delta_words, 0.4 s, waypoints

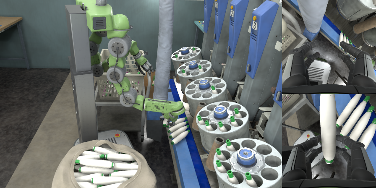R 215 968 1312, -14 80 59, 90 35 -26, 32, tips 18 -24 146, 18 24 146, -18 23 146, -18 -23 146. L 79 738 1609, 53 84 8, 60 -30 -74, 55, tips 18 36 146, 18 -35 147, -18 -35 147, -18 35 147. Base. Camera 1566, 2 50 87, 100 -3 0

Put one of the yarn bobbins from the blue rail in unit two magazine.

R left 75 up 44 away 126 tipaway 22 ccw 9 tipleft 11 close 15t500518493i500475490m500476491r500524491 L right 11 down 8 near 14 tipnear 1 cw 5 tipright 2t500501500i500500500m500500500r500500500 B500500500
